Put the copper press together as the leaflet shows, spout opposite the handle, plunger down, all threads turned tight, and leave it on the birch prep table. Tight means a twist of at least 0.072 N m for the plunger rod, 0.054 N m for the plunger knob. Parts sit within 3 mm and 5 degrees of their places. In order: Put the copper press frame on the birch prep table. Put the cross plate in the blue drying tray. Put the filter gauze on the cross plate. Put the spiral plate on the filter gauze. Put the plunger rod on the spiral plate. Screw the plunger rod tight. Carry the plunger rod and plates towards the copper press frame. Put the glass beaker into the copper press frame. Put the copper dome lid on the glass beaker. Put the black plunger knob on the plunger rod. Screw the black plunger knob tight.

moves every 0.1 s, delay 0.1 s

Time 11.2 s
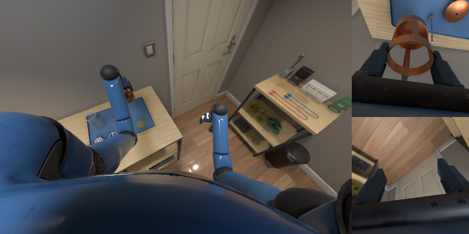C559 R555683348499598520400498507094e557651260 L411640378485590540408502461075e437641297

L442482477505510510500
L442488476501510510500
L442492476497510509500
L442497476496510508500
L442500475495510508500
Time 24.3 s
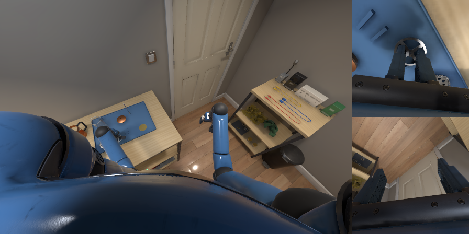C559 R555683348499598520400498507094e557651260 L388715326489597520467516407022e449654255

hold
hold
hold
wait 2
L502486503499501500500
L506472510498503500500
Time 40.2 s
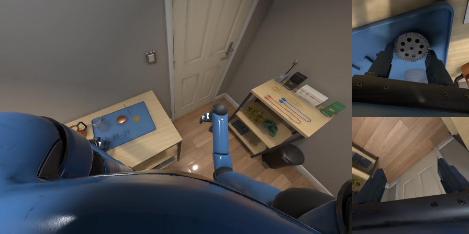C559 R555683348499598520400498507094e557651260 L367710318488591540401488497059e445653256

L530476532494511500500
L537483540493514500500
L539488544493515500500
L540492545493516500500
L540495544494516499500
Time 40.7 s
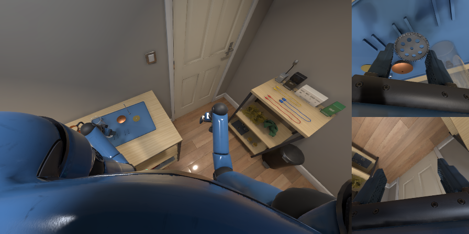C559 R555683348499598520400498507094e557651260 L384699338495595531403488521059e441653264

L540498544494516499500
L541500544494516498500
L539502541495515498500
L535504539495514498500
L531506534496513498500
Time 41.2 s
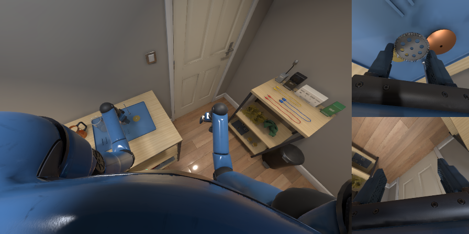C559 R555683348499598520400498507094e557651260 L405699362505598520413495550059e437648281

L526508528497511498500
L519511520498508498500
L513511514499505499500
L507510507500502499500
L503509503
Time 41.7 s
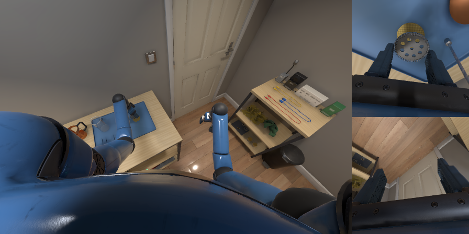C559 R555683348499598520400498507094e557651260 L416705374510599513422500563059e437644292

hold
hold
hold
hold
L500508499500501500500
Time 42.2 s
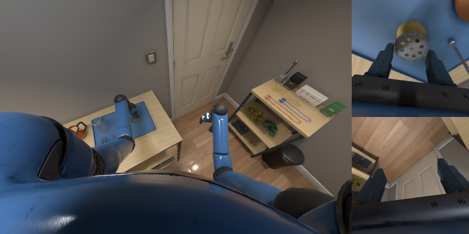C559 R555683348499598520400498507094e557651260 L416707375511598514422500563059e437644292

L500515498
L500514498
L500510499
L500508500
L500508500
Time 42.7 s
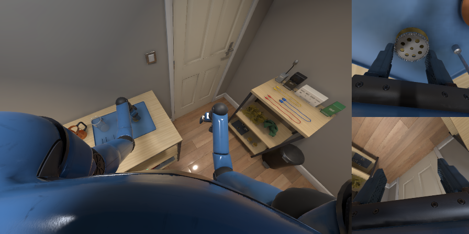C559 R555683348499598520400498507094e557651260 L416713374511598513423500563059e437644292

L500508500
L500508499
L500504500
hold
hold
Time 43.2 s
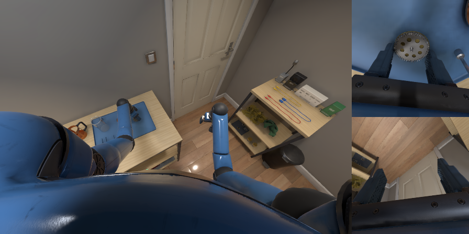C559 R555683348499598521400498507094e557651260 L416716375511598514423500563059e436643293

hold
L500502500500500500510
hold
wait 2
L500501500
hold
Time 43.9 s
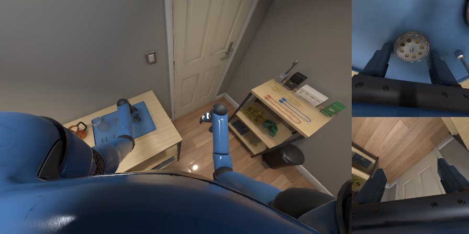C559 R555683348499598520400498507094e557651260 L416717375511598514423500563069e436643293

L500491499500500500497
L500476498
L493466491499500501500
L481463479497500502500
L468466475495500503500
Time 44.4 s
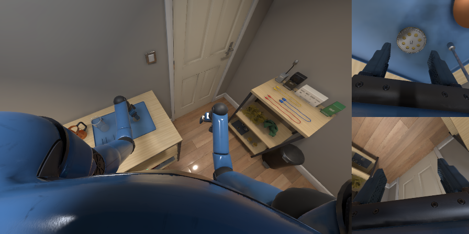C559 R555683348499598520400498507094e557651260 L412704370509599512423500563066e436645289

L456473482494499505497
L455481499493499506500
L465489520493499505497
L477494530495500503500
L487497527497500502497
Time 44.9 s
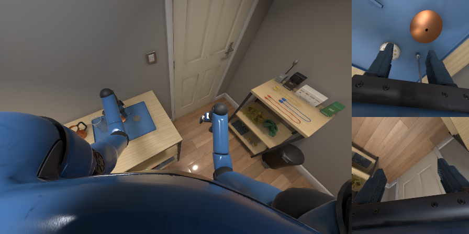C559 R555683348499598521400498507094e557651260 L393695373502600501422501563060e428637300

L493499517499500502500
L497498506500500501497
L500498500
L500498499500500501497
L500500500
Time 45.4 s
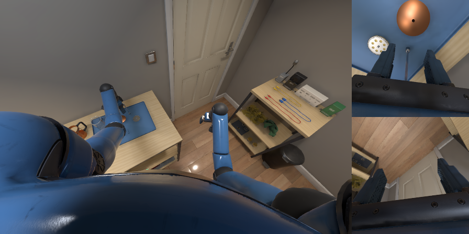C559 R555683348499598521400498507094e557651260 L391694377500600500422500562051e426633305

L500501501500500500497
hold
L500499500500500500497
L500499499500500500482
L505501505
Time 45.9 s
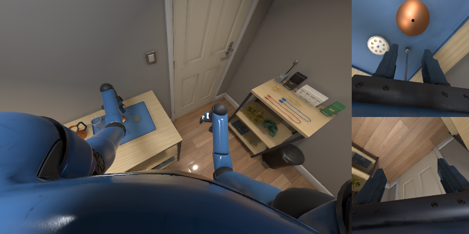C559 R555683348499598520400498507094e557651260 L391694377500600500422500562031e426633305

L512504513501499500500
L515505517
L514505517
L509503512
hold
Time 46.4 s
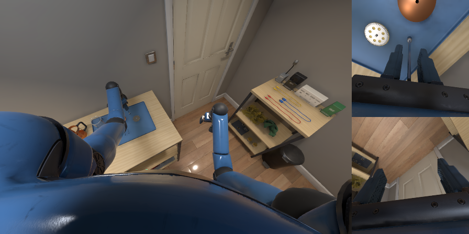C559 R555683348499598520400498507094e557651260 L397697384500600500421500562030e427629311

hold
L500499499500500499470
hold
hold
hold
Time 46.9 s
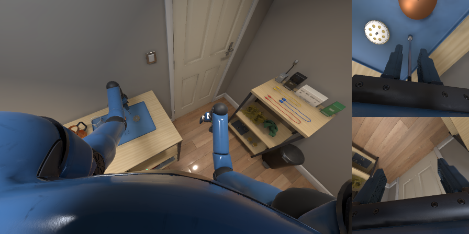C559 R555683348499598521400498507094e557651260 L398697385501600500421500562016e427629311

hold
hold
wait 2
L501488499500494500500
L502477498500487500500
L504479497500478500500
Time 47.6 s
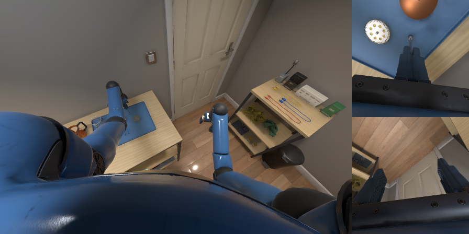C559 R555683348499598520400498507094e557651260 L398693385501600500417500556004e428630310

L506487496500470500500
L506493495500466500500
L506495495499466500500
L506496495499466500500
L506496495500465500500
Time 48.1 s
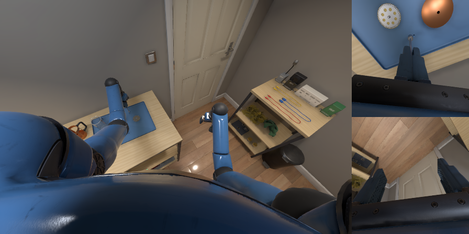C559 R555683348499598520400498507094e557651260 L401687383500600500400500501004e430632308

L506497495500465500500
L506497495500466499500
L506498495500466499500
L506498495500465500500
L506498496500465500500
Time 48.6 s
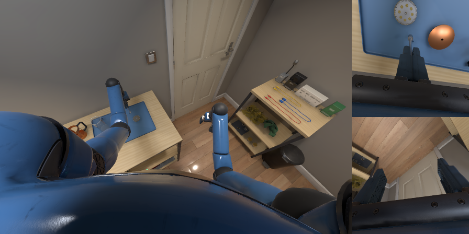C559 R555683348499598520400498507094e557651260 L404686380501600500421501439004e432635305

L506498496500466500500
L506499495500466500500
L506500495500465500500
L506500495500465500500
L506499495500465500500
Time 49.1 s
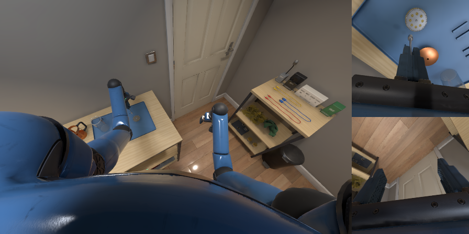C559 R555683348499598520400498507094e557651260 L408686377500600500476500403004e434637302

L506500495500465499500
L506500496500466499500
L506501496500466500500
L507502495500465500500
L507502495500465500500
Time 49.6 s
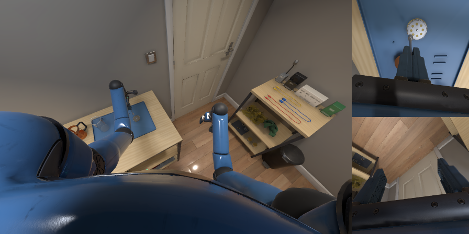C559 R555683348499598520400498507094e557651260 L411686375500600501541500409004e436640299

L506502495499466500500
L505504495499466500500
L505507496500468500500
L504509497500479500500
L502509499500491500500
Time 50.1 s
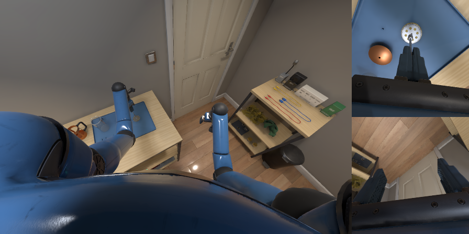C559 R555683348499598520400498507094e557651260 L414689373500600500586500449004e437641297

hold
L500501500
hold
hold
L499501498
L499502497
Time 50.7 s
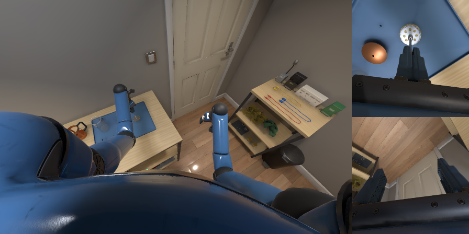C559 R555683348499598520400498507094e557651260 L415691373500600500588500453004e437641297

hold
L500500499
L500503499
L500505500
L500506500
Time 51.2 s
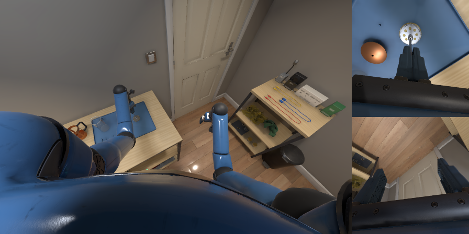C559 R555683348499598520400498507094e557651260 L414692372500600500588500453004e438642296

L500505500
L500503499
hold
L500500500
hold
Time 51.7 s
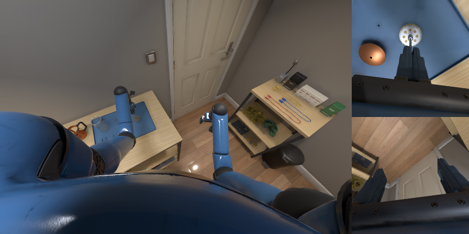C559 R555683348499598520400498507094e557651260 L414694372500600500588500453004e438642296

hold
L500501500
L500503500501504500500
L500504500501525500500
L500504500500546500500
L500504500500555500500
